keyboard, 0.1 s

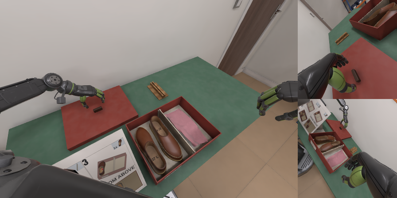R 380 310 204, 0 100 0, -83 1 56, 26, tips 15 26 124, 21 67 125, 4 67 125, -13 68 121, -28 70 109. L -304 526 418, 4 100 1, -88 4 -47, 72, tips 15 -3 124, 21 -90 125, 4 -91 126, -13 -91 121, -27 -91 109. Base. Head 14 49. Camera 622, 0 76 65, 100 0 0

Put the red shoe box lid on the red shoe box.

L> d1 f12
